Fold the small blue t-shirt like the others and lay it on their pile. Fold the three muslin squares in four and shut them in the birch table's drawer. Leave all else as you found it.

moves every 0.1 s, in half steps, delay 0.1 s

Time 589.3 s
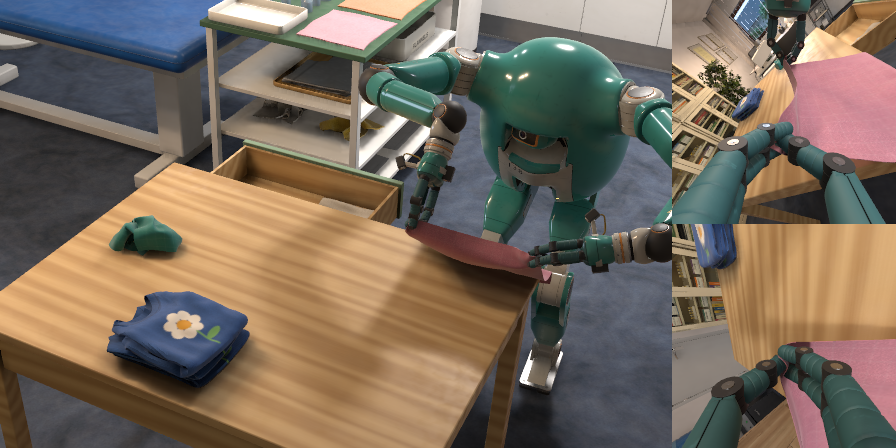C533 R549760654468571437532571563000t500495646i512502646m488505648e535732756 L608761623405529516532571563000t500501644i512501645m488495648e699740679

R493506487 L493506487
R495504490498502500500 L495504490
R497502492 L497504492
hold
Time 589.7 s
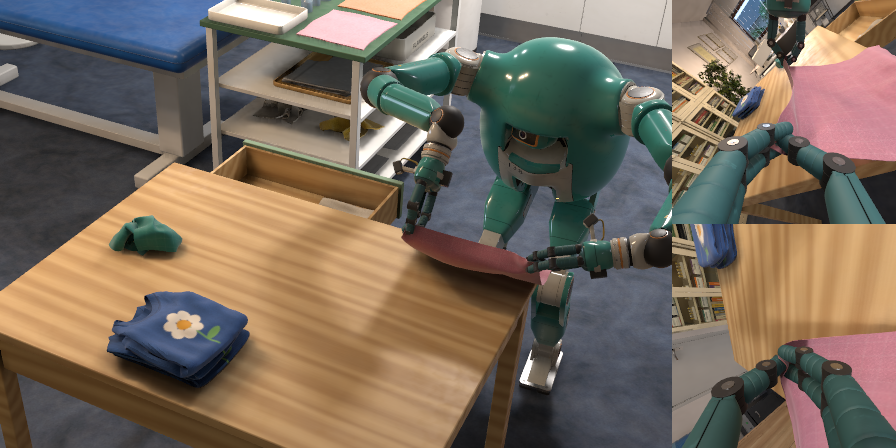C533 R547761651468570437532571563000t500495646i512502646m488505648e536733755 L607762621405529516532571563000t500501644i512501645m488495648e694742679

hold
hold
hold
hold
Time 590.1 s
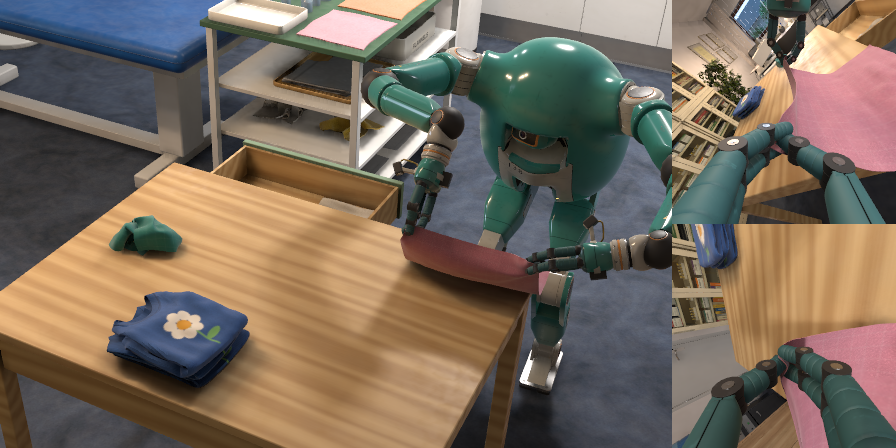C533 R547762651468570437532571562000t500495646i512502646m488505648e536733754 L607762621405529515532571563000t500501644i512501645m488495648e694742679

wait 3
R503502506 L503500506
R507504515 L505502514
R512504525502500500500 L510504523
R515506531 L515506531
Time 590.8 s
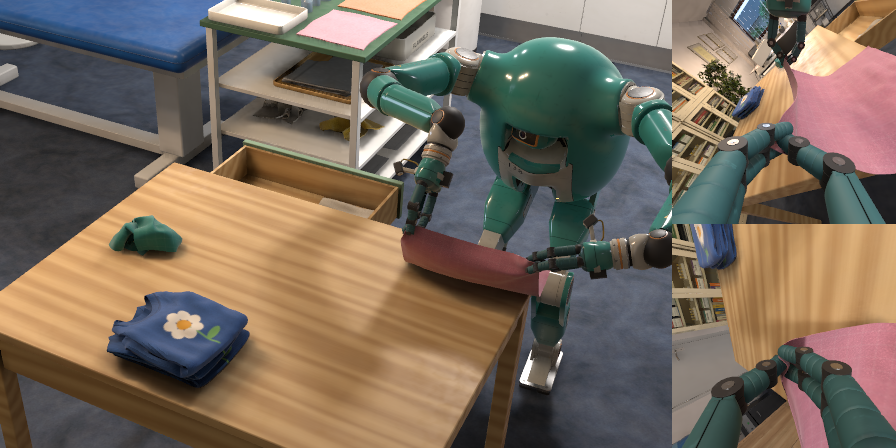C533 R548762653468570437532571563000t500495646i512502646m488505648e534733756 L607762623405529515532571563000t500501644i512501645m488495648e699741679

R517510533e485494515 L519508535
R519512535 L519510537
R517514537500498502500 L519512537
R519520538 L519518538
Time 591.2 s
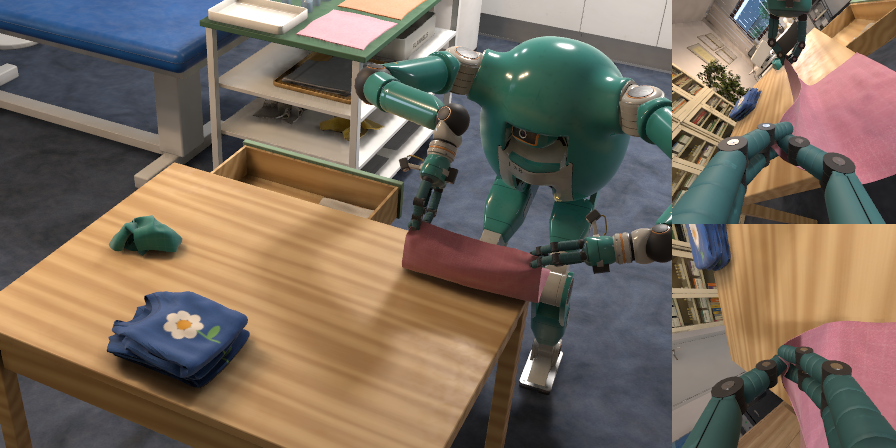C533 R552764661468570437532571563000t500495646i512502646m488505648e531732760 L611764630405529515532571563000t500501644i512501645m488495648e712739681

R519520538500500500500 L519520538498502500500
R521522536498500500500 L519522538
R519524537 L519524537498500502500
R517528537498500502500 L519526537496500502500
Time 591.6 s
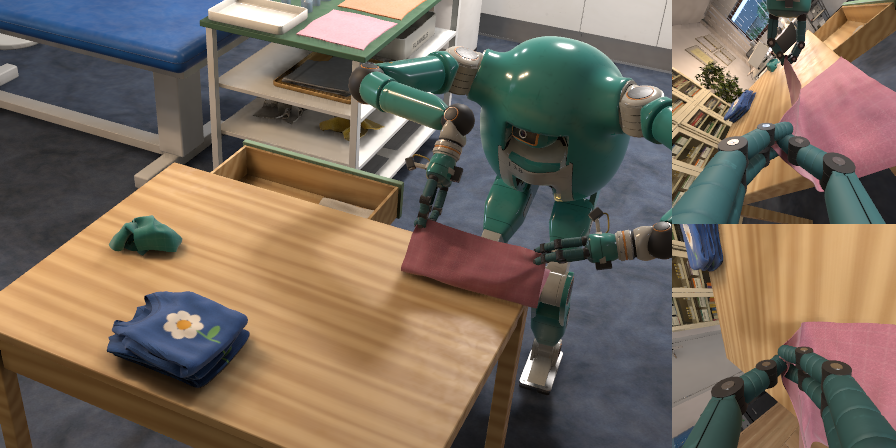C533 R556768668467570436531572562000t500495646i512502646m488505648e528734762 L615768637405529515532572562000t500501644i512501645m488495648e719739683

R517528537496500502500 L519528537496502502500
R517530535496500502500e489506513 L519528535496502502500
R517532533496500502500 L517530533494500503500
R517528531496500502500 L517528531494500503500
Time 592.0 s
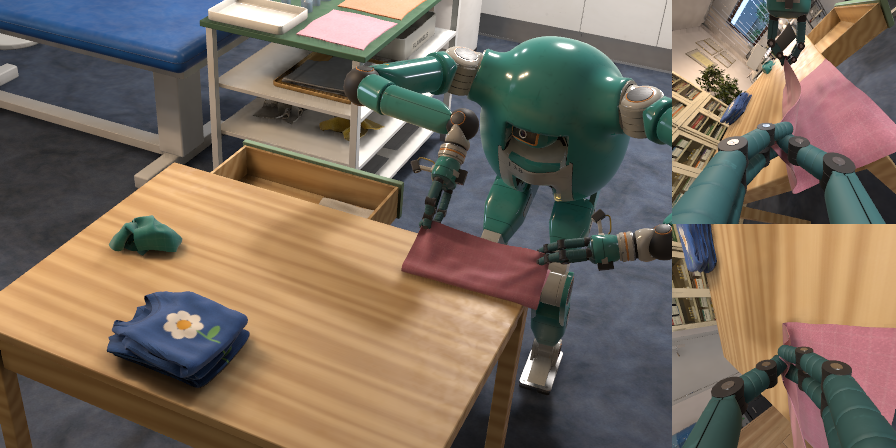C533 R560775676466567434530574560000t500495646i512502646m488505648e525736766 L619775646405527515531574560000t500501644i512501645m488495648e729741687

R515528529494500503500 L514526527494500503500
R512526525494500503500 L512524525494502503500
R512526523494500503500 L512524525494502503500
R512522521494500503500 L512524523494500503500
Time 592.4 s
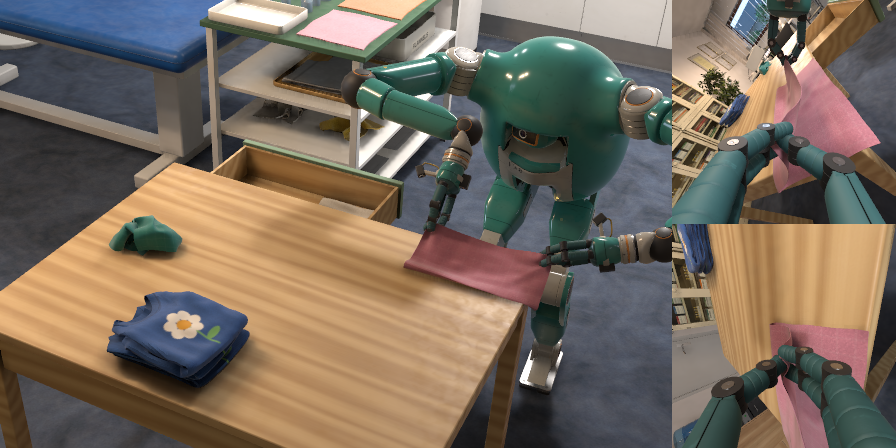C533 R563780682465563431528577557000t500496646i512502646m488505648e524740767 L622780652404526514529578556000t500501644i512501645m488495648e734743689

R509518517496500502500 L509518517496500502500
R507512511496500502500 L507512509496500502500
R503508506
L500502502
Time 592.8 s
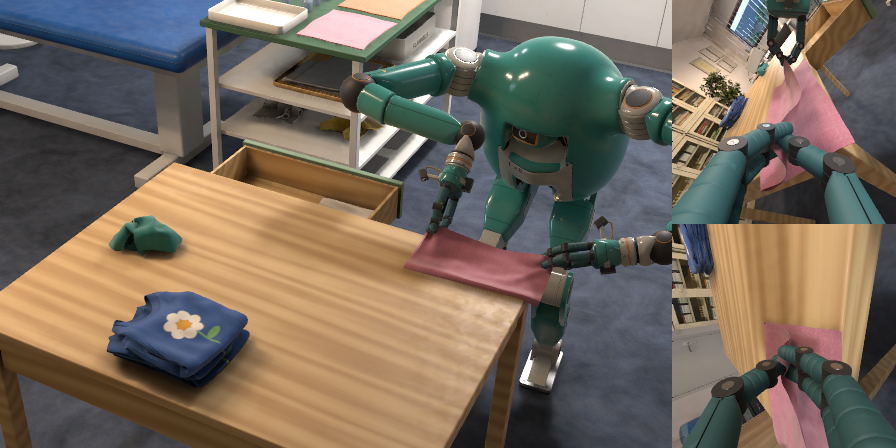C533 R565784685464560429527580554000t500496646i512502647m488505648e524742767 L624784655404525513528580553000t500501644i512501645m488495648e736744690

hold
L500500500
hold
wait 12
R502502504 L502502502
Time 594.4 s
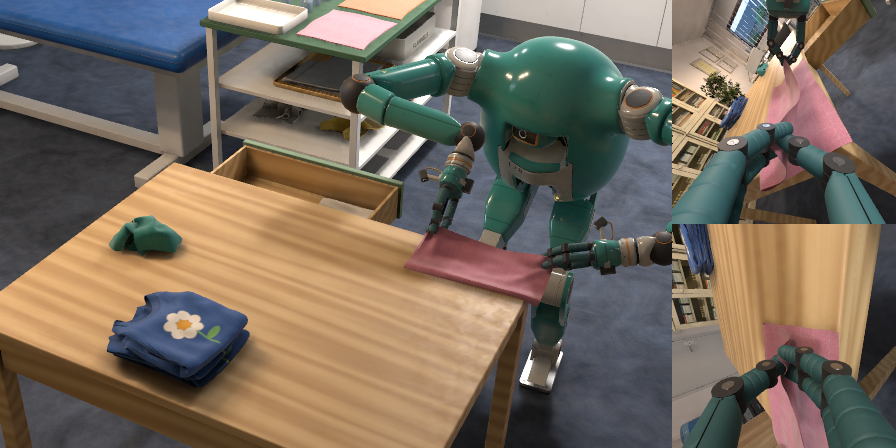C533 R565784685464560429527580554000t500496646i512502647m488505648e524742767 L624784655404525513528580553000t500501644i512501645m488495648e736744690

R503506506 L503506506498500502500
R505510510498500502500 L505510508
R505512512 L507512509498500502500
R505512512498500500500 L507514511496500502500
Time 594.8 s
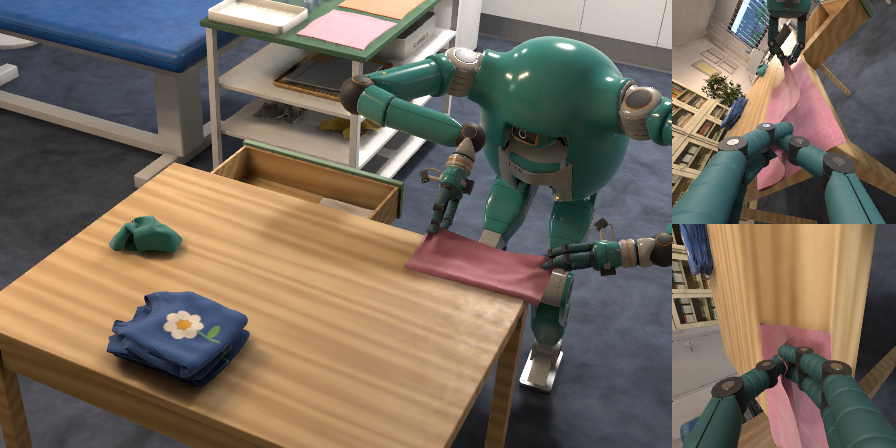C533 R565786687463559428526580553000t500496646i512502647m488505648e524744767 L625786657404524512527581552000t500501644i512501645m488495648e737746691

R505510512498500500500 L507514511
R505512514 L507512509498498502500
R505512512498500502500 L505512510498500502500
R505510510e500500498 L505512508496500502500
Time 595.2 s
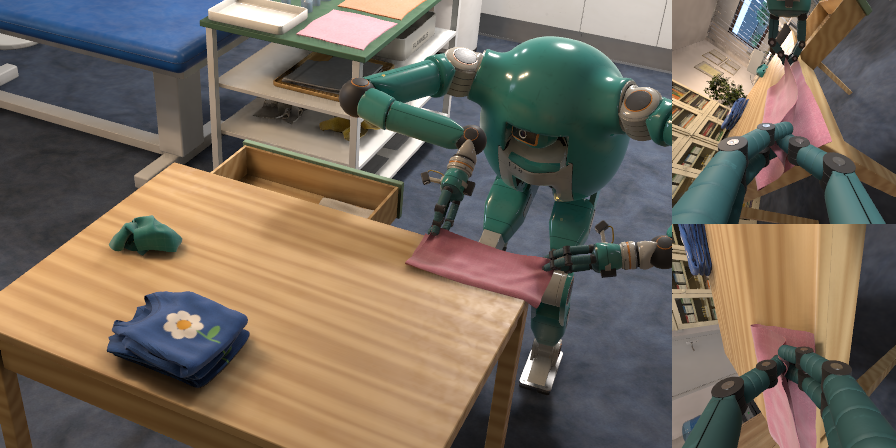C533 R566788690463558428526581552000t500496646i512502647m488505648e524745767 L626789659403523512526582551000t500501644i512501645m488495648e739747692

R503506506498500500500 L504508506e500498500
R500502504 Le500494500
hold
hold
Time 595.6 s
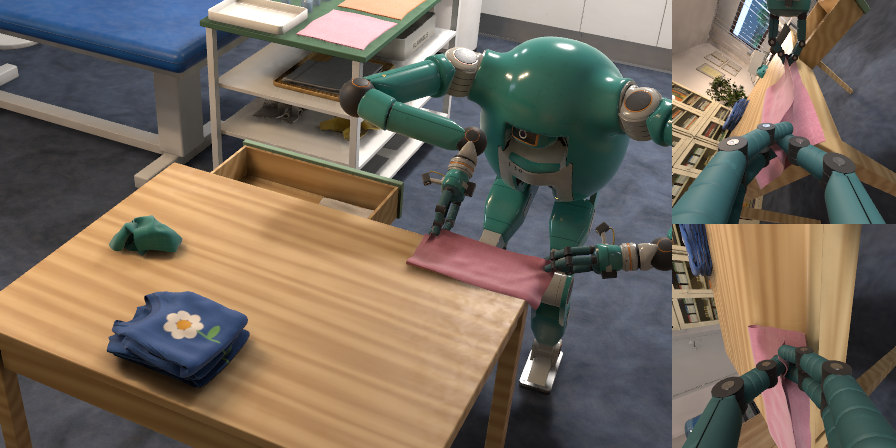C533 R567789691463558427526582551000t500496646i512502647m488505648e524745767 L627790660403522511525583550000t500501644i512501645m488495648e739747692

hold
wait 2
R500500498t500515492i500490495m500486493 Lt500488493i500508496m500514493
R500498498t500509495i500495497m500491495 Lt500494496i500503498m500509495
R498494498t500495499i500507500m500504498 L500500498t500508500i500491501m500497498
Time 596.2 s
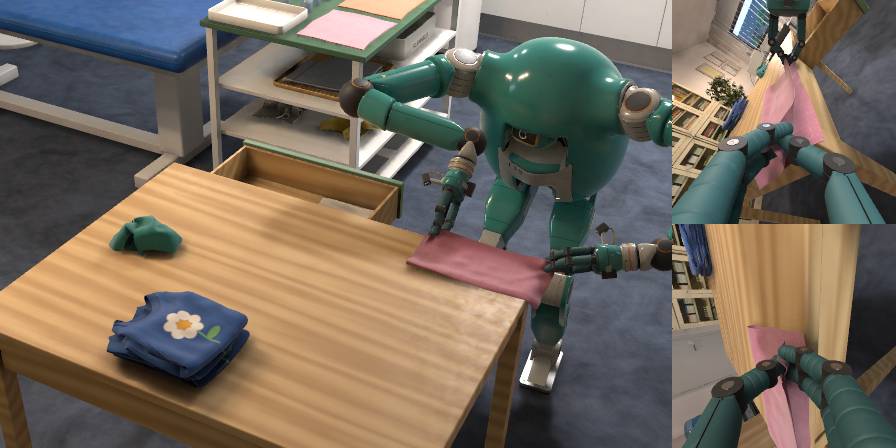C533 R567789691463558427526582552000t500496646i512502647m488505648e524745767 L627790659403522511525583550000t500501644i512501645m488495648e739747692

R498492496t500497499i500504500m500501498 Lt500507502i500493502m500498499
Rt500488500i500512500m500510499 L500498498t500516502i500486502m500489499
R500496500498500500500t500494500i500506500m500505500 Lt500510502i500492502m500495500
R502496502t500490500i500511500m500510500 L502498498t500510500i500489500m500491500
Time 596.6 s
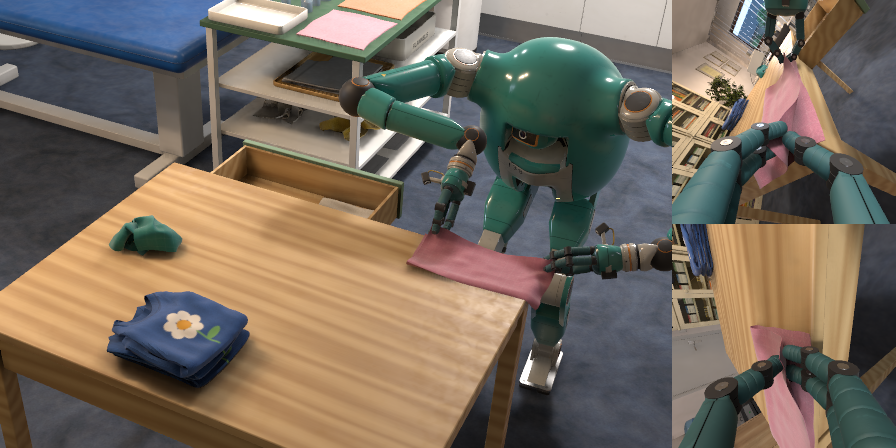C533 R566788690463558427526582551005t500488645i512510646m488510646e523745767 L627789659403522511525583550006t500513645i512491647m488489646e739747692

R503498506t500496500i500504500m500504500 L506496499500500498500t500503500i500495500m500496500
R509500517t500495500i500506500m500506500 L514494499t500504500i500494500m500495500
R515502531t500496500m500504500 L522492500t500503500i500495500m500496500
R519502537t500497500 L530492497
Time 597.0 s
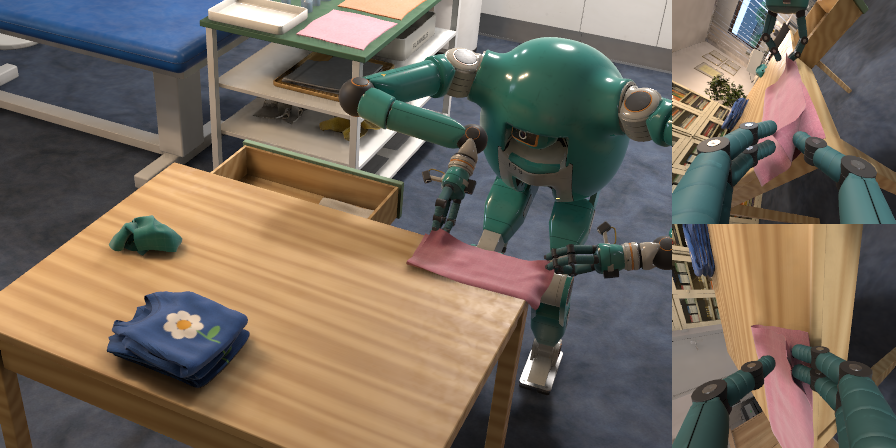C533 R568787693463557427526582551019t500481645i512518646m488517646e523745767 L629789659403523511526583550019t500519646i512483647m488483647e741745693

R517500537502500500500t500497500i500503500m500503500 L534492495498502502500t500503500i500496500m500497500
R507492530508500495500 L539496489492504503500
R490482525515500493500t500498500i500503500m500503500 L543500484486506505500t500503500i500497500m500497500
R466464527523500490500e476452548 L546502478480510506500m500497500
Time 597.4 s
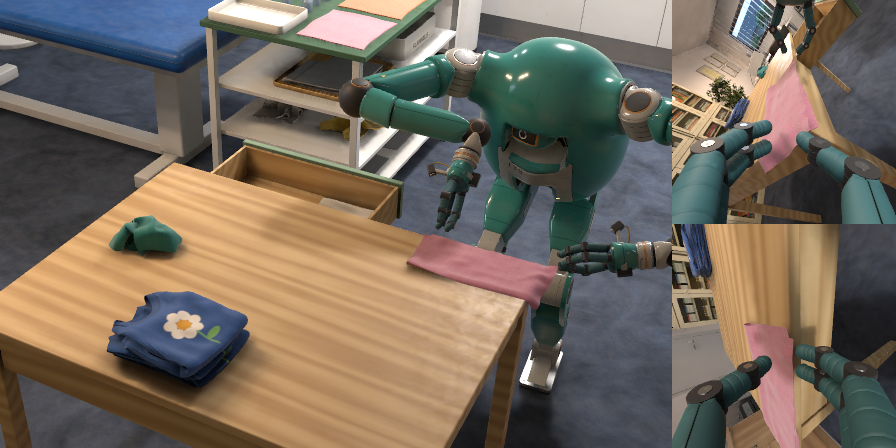C533 R570786700464560429527580554026t500478645i512521646m488521646e522743770 L636787657403522512525585546026t500522646i512479647m488480647e744744696

R447452533527500488500t500498500i500502500m500503500e466438573 L552504473476512506500t500503500i500497500m500496500
R437448534525502486500m500502500 L556504471475512508500
R433452534523500486500t500497500i500502500m500502500 L556504471475512508500t500503500i500497500m500497500
R431460534521500488500i500502500 L552508470477510508500
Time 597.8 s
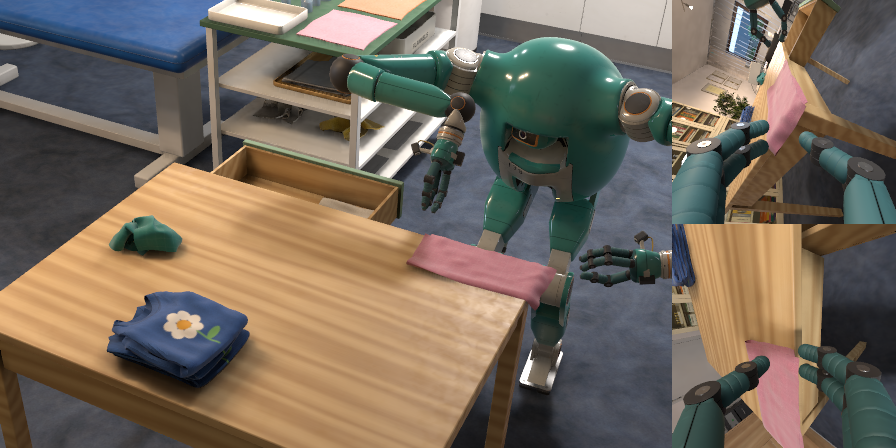C533 R559777707470575441534566567030t500476645i512523646m488523646e515732787 L648788652403520516524593528032t500525646i512476647m488476647e745745696

R429464534517500491500t500497500i500503500m500502500 L550508470477510508500t500503500i500497500m500497500
R426470532515500493500m500502500 L550510470477510508500
R422472533515500493500t500498500i500503500m500503500 L549512468476510506500t500503500i500497500m500497500
R417474535517500492500i500502500 L549514466478510506500
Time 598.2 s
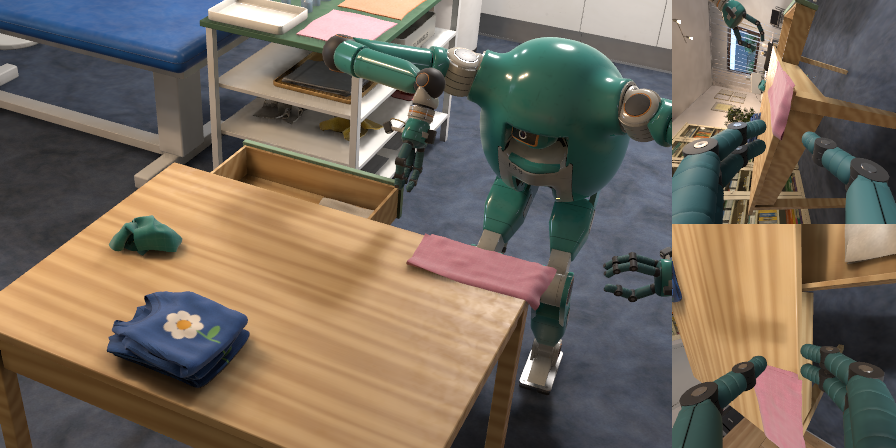C533 R544770715476584452538554575036t500473645i512526647m488526647e512728803 L659790646404518520520597510038t500528646i512473647m488473647e744749695

R415476535515500493500t500498500i500502500m500502500 L545514466478510506500t500503500i500497500m500498500
R428484528514500495500 L536514471482508506500t500502500i500498500
R448490521510500495500 L526510480486506505500t500501500
R471494511 L515506489
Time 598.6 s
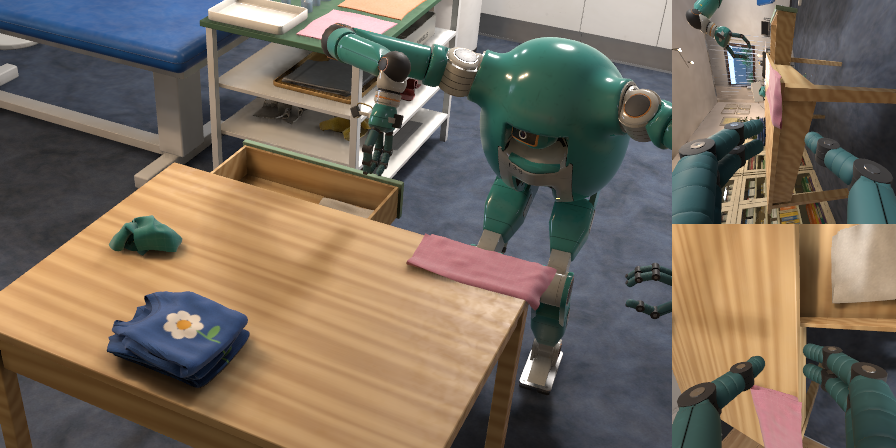C533 R528766722480590461540544580040t500471645i512528647m488528647e512727813 L668793639405517524516598494044t500531646i512470647m488471647e739755692

Re503492506 L504502496498502500500
hold
hold
hold
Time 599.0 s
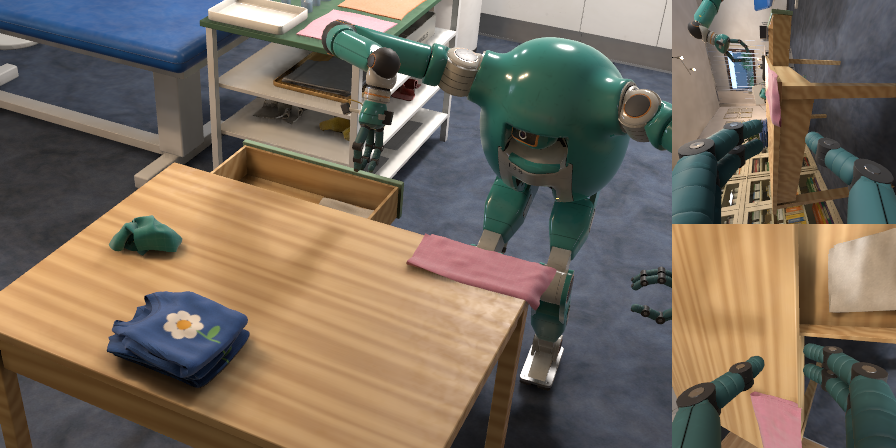C533 R525765723481590462541543581040t500471645i512528647m488528647e512726814 L669793638405517525516598492044t500531646i512470647m488470647e738756692

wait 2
B501499500
B503494500
B505487500
B508480500
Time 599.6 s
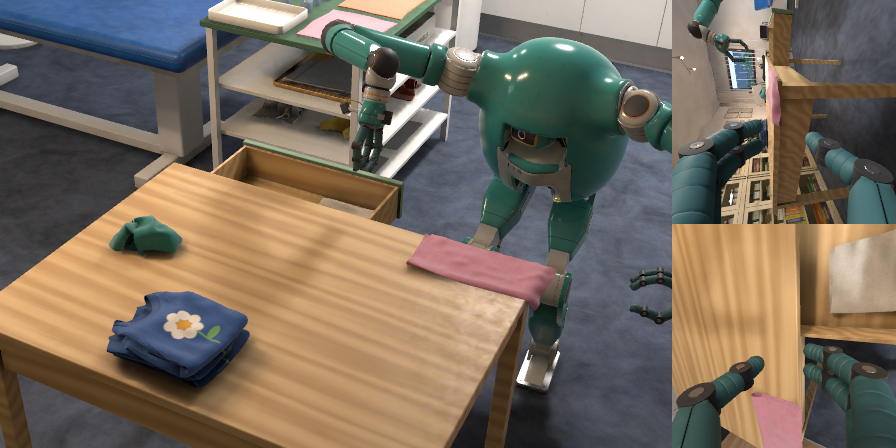C533 R523765723481590462541543581040t500471645i512528647m488528647e510726814 L667793638405517525516598492044t500531646i512470647m488470647e736756692

B510474499
B512470499
B514467499
B514465499
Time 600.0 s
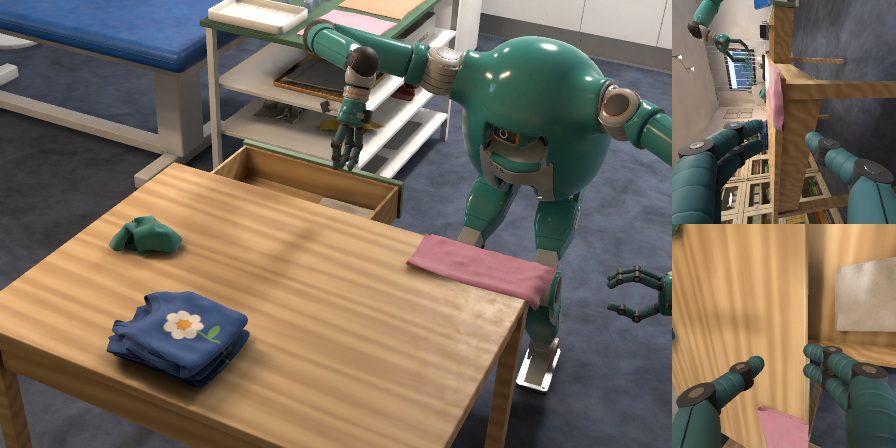C533 R509765724481590462541543581040t500471645i512528647m488528647e496726815 L653793639405517525516598492044t500531646i512470647m488470647e722756693

B514466499
B513468500
B512472500
B510476500
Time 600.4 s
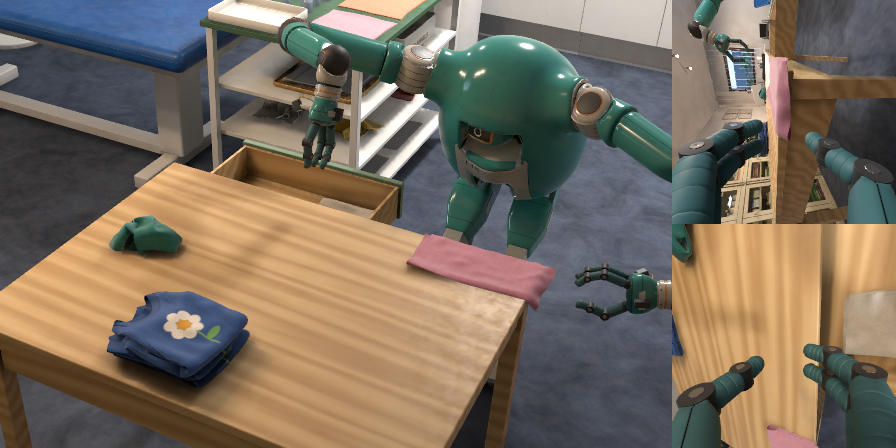C533 R494765726481590462541543581040t500471645i512528647m488528647e481726816 L637793641405517526516598492044t500531646i512470647m488470647e707756694

B507482499
B504489500
B502495500
hold
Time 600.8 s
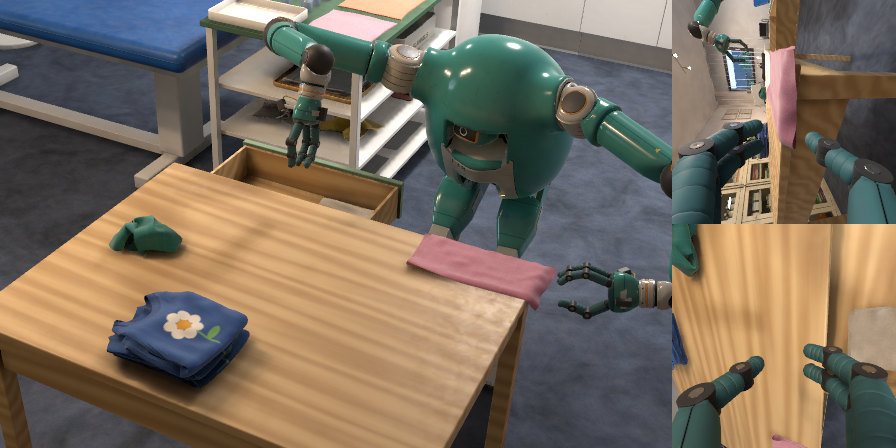C533 R488765726481590462541543581040t500471645i512528647m488528647e475726817 L631793641405517526516598492044t500531646i512470647m488470647e701756694

hold
hold
hold
hold
L495504506m500499500
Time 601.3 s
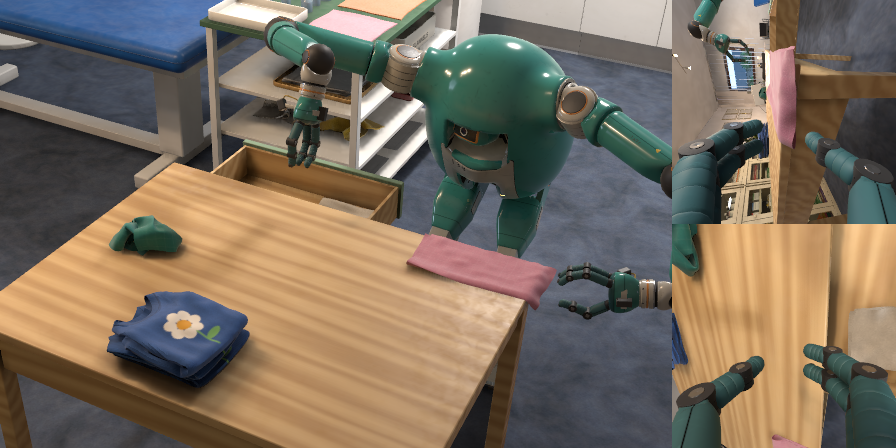C533 R488765726481590462541543581040t500471645i512528647m488528647e475726817 L631793641405517526516598492044t500531646i512470647m488470647e701756694

L487508513t500501500i500499500
L480510520m500499500
L476512524
L472508522500498500500
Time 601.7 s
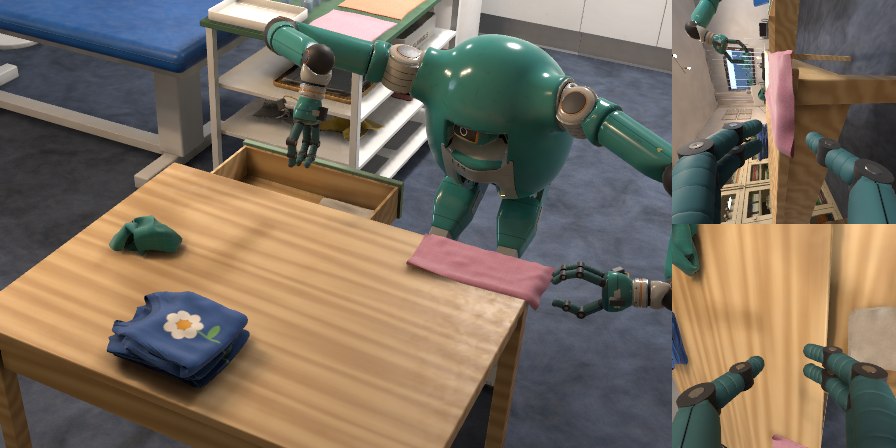C533 R488765726481590462541543581040t500471645i512528647m488528647e475726817 L628795644405517526516598492045t500532646i512469647m488470647e702755695

L467502519
L467500519
L469500517t500499500i500501500m500501500
L479500512
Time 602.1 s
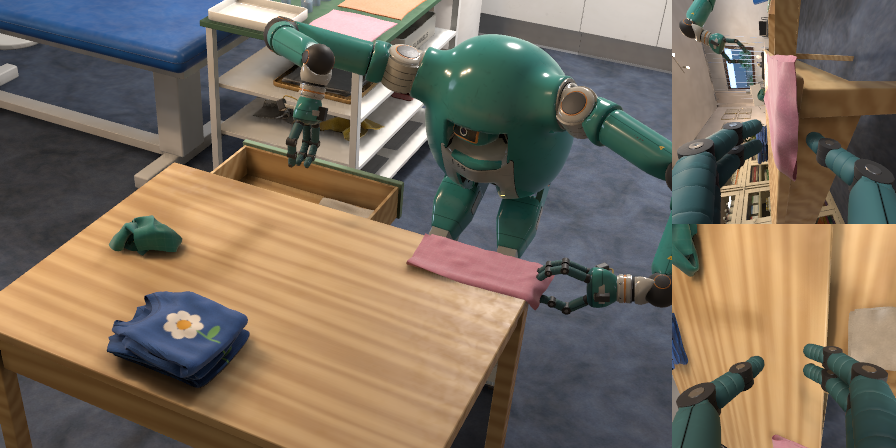C533 R488765726481590462541543581040t500471645i512528647m488528647e475726817 L621795649405517525516598492045t500532646i512469647m488470647e704754696

L489498507t500496500i500504500m500504500
L498496500t500495499i500504499m500504499
L504492498t500497500i500503500m500503500
L506492497t500499500i500501500m500501500
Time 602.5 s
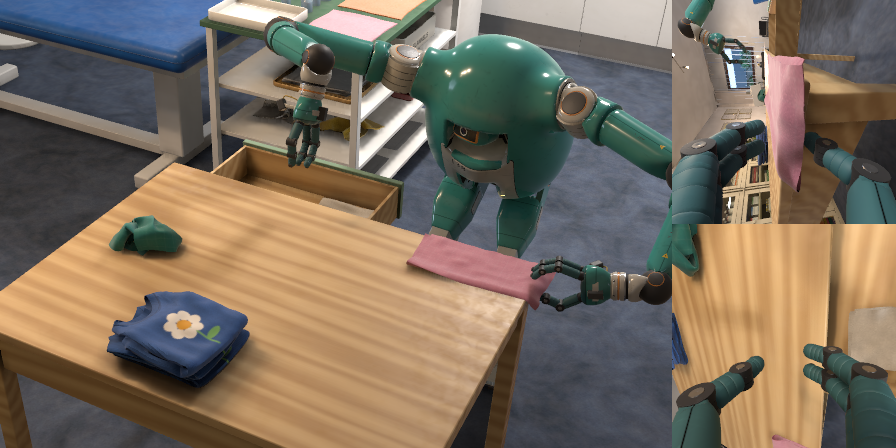C533 R488765726481590462541543581040t500471645i512528647m488528647e475726817 L620795649405517525516598492038t500528645i512473646m488473646e704754696

L504492498t500495499i500504499m500504499
L504494498t500489497i500509498m500509498
L504494498t500498500i500503500m500503500
Lt500503501i500503501m500503501
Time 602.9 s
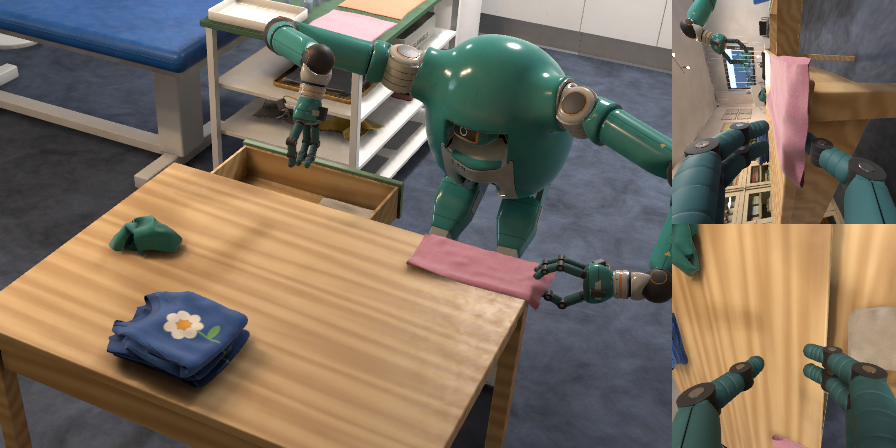C533 R488765726481590462541543581040t500471645i512528647m488528647e475726817 L620793649405517525516598492025t500521644i512479645m488479645e705753697

L502496498i500502501m500502501
Li500504501m500504501
Lt500495499i500502499m500502499
Lt500497500i500502500m500501500
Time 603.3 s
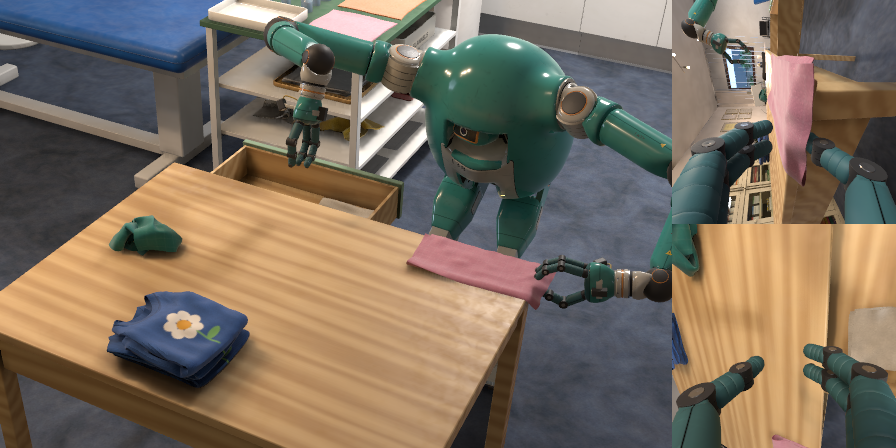C533 R488765726481590462541543581040t500471645i512528647m488528647e475726817 L621793649405517525516598492026t500525645i512481647m488481646e705753697

Lt500496500
Lt500497501
Lt500495499i500504499m500505499
Lt500499500i500500501m500501500
